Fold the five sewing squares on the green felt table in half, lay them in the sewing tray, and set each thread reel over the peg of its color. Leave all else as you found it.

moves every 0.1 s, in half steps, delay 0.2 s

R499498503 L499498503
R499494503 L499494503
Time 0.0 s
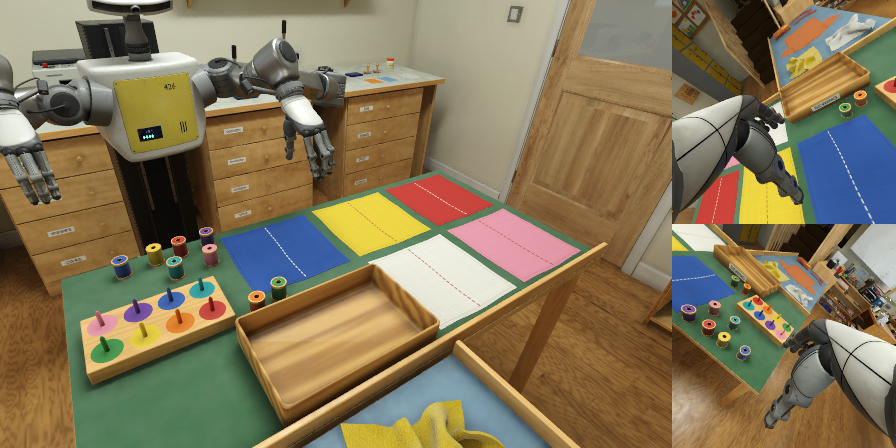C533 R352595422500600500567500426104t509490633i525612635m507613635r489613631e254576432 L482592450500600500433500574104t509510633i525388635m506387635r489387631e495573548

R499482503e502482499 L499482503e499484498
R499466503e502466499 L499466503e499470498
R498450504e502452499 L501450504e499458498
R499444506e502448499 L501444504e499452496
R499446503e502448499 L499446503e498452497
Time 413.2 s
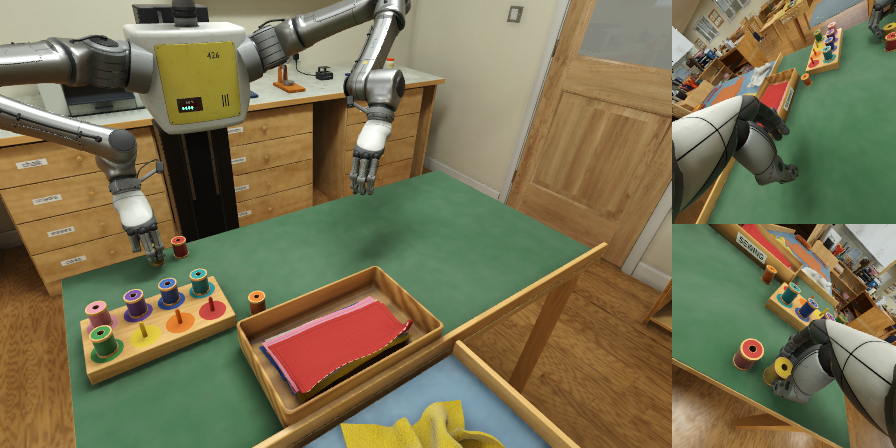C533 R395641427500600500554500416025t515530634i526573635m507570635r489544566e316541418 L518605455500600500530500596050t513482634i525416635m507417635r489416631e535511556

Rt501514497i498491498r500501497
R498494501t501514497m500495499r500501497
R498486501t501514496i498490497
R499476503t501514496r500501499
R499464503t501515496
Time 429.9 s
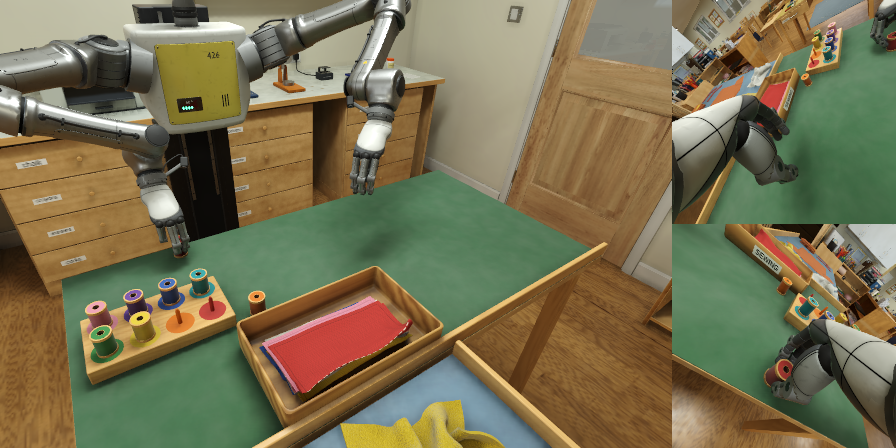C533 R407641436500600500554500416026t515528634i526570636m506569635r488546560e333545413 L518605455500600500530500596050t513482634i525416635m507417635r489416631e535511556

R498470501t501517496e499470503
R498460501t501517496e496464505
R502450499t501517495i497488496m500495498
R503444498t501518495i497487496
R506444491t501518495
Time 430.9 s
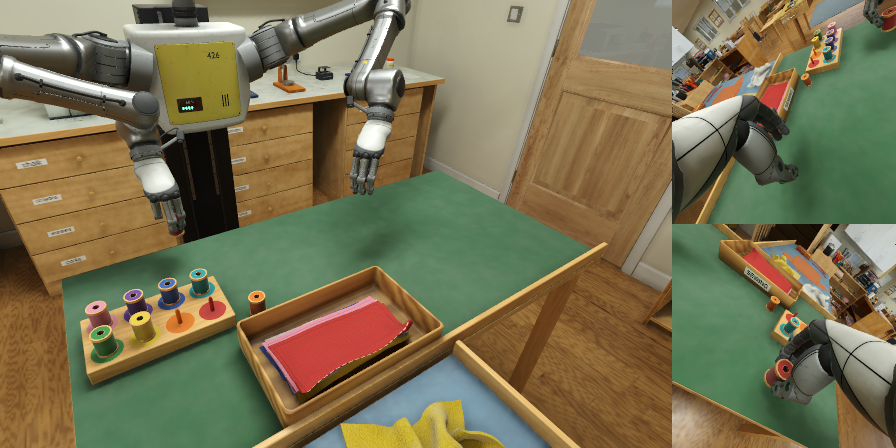C533 R410622432500600500554500416026t515528634i526570636m506569635r488546560e329530416 L518605455500600500530500596050t513482634i525416635m507417635r489416631e535511556

R531490456t501518496m501496499
R531496453t501518495e518494498
R531498453t501518495
R529498454t501518495
R529498454t501518495
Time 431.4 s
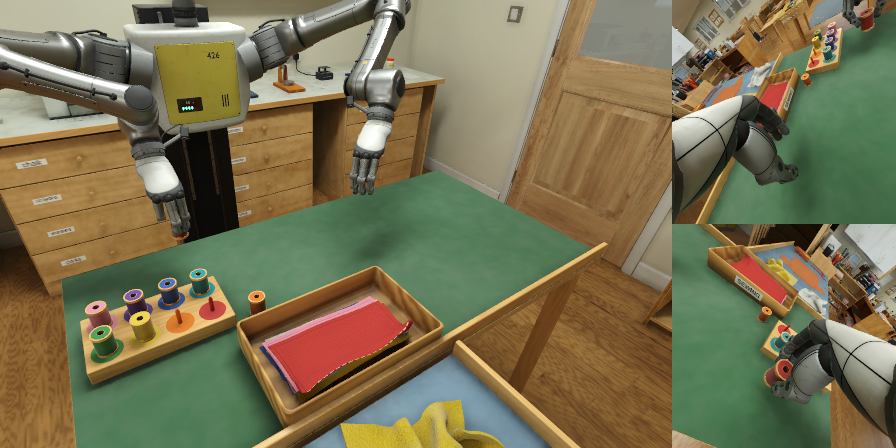C533 R418617420500600500554500416026t515528634i526570636m507570635r488546560e330526417 L518605455500600500530500596050t513482634i525416635m507417635r489416631e535511556

R529498454t501517495
R529498454t501517495
R529498454t501518495
R529498454t501518496
R529498454t501518496
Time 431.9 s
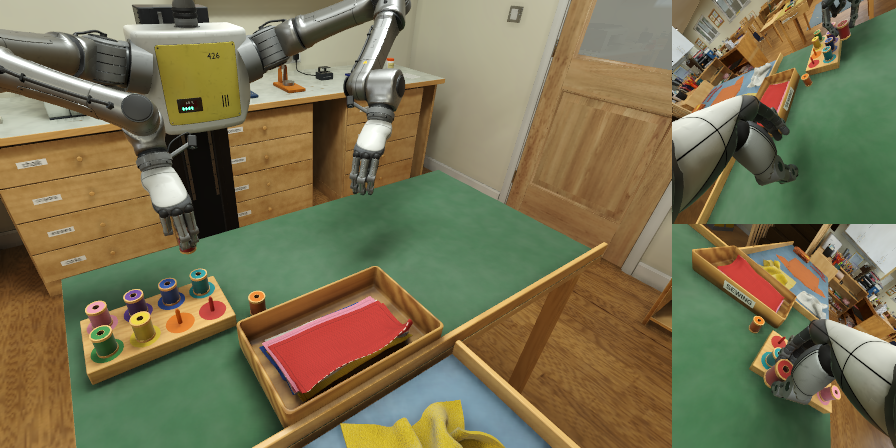C533 R425617408500600500554501416026t515528634i526570636m507570635r488546560e334527416 L518605455500600500530500596050t513482634i525416635m507417635r489416631e535511556

R529498454t501518496
R529498454t501518495
R529498454t501518495
R529498454t501518495e533506495
R529498454t501517495
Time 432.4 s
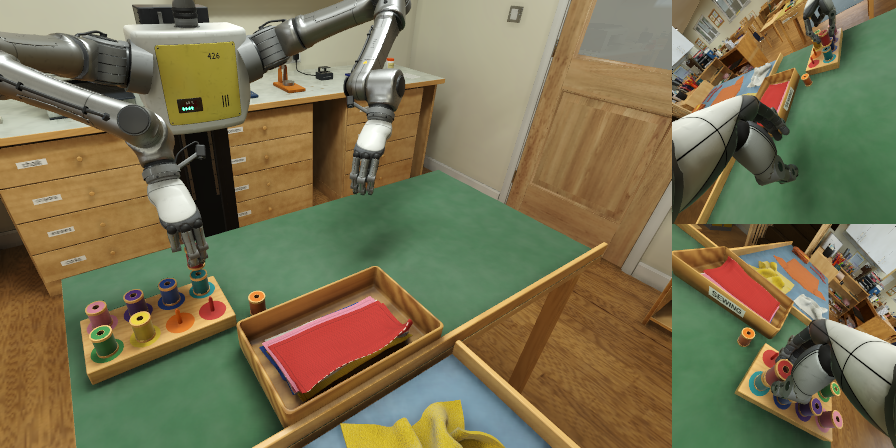C533 R433617396500600501554501416026t515528634i526570636m507570635r488546560e340529414 L518605455500600500530500596050t513482634i525416635m507417635r489416631e535511556

R528502455t501517495
R523512463t501517495
R517520472t501518496
R511522483t501517496
R504518492t501517496
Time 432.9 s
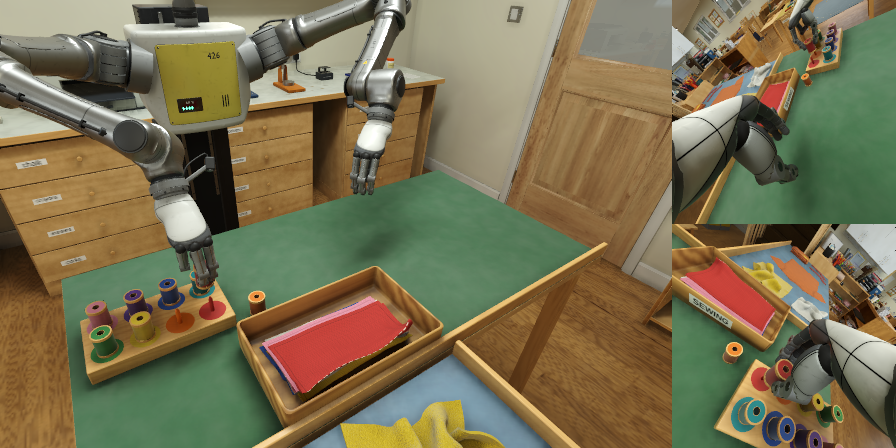C533 R441618384499600501554501416026t515528634i526570636m507570635r488546560e347532413 L519605455500600500530500596050t513482634i525416635m507417635r489416631e535511556

R500510500t501518495
Rt501518495
Rt501518495
Rt501517496
Rt501517496
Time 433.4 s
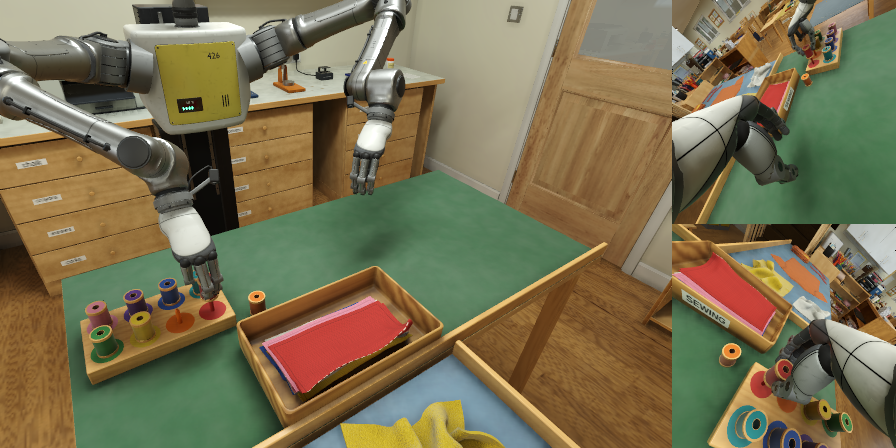C533 R443623381500600500554500416026t515528634i526570636m507570635r488546560e350535412 L518605455500600500530500596050t513482634i525416635m507417635r489416631e535511556

Rt501517496m500496499
Rt501518495
Rt501518495
Rt501518496
R498496501t501517496i498486496
Rt501517496
Rt501518496
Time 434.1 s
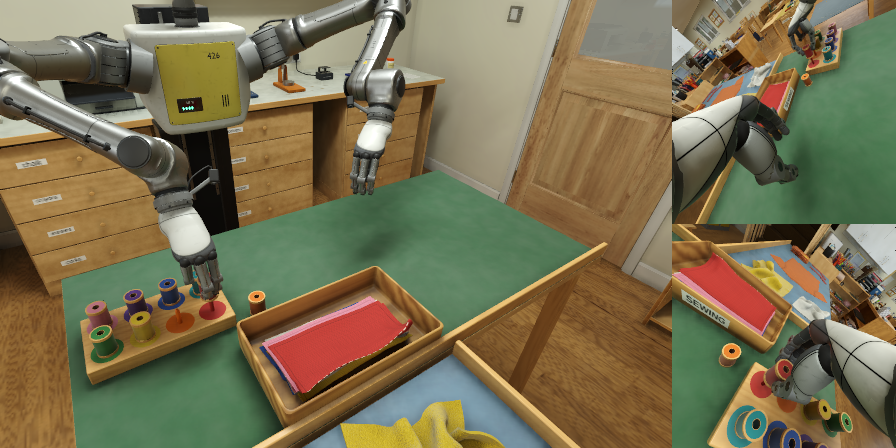C533 R443623381500600500554500416026t515528634i526570636m507570635r488546560e350535412 L518605455500600500530500596050t513482634i525416635m507417635r489416631e535511556

Rt501518495
Rt501518495
Rt501518495
R499500503500498500500t501517495
R499502503t501517495
R498504501t501517495
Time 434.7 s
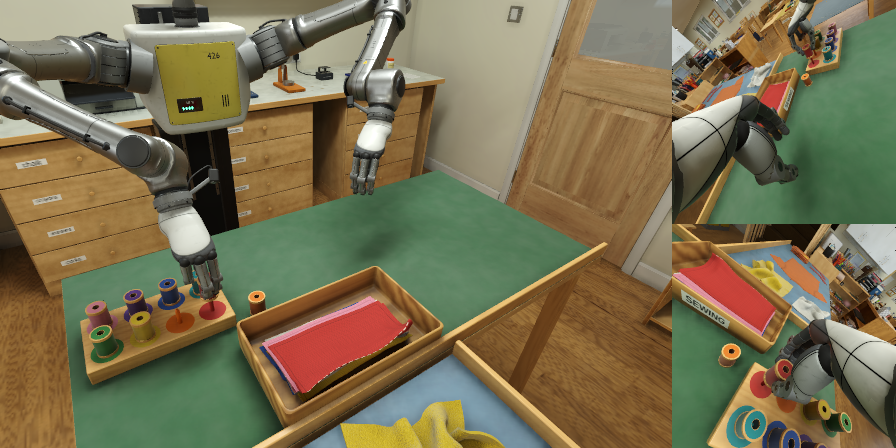C533 R443622381500600500554500416026t515528634i526570636m507570635r488546560e350535412 L518605455500600500530500596050t513482634i525416635m507417635r489416631e535511556

R498506501t501517496
R497508502t501517496
R497508502t501517496
R498508501t501518496
R498508501t501518496m500497499
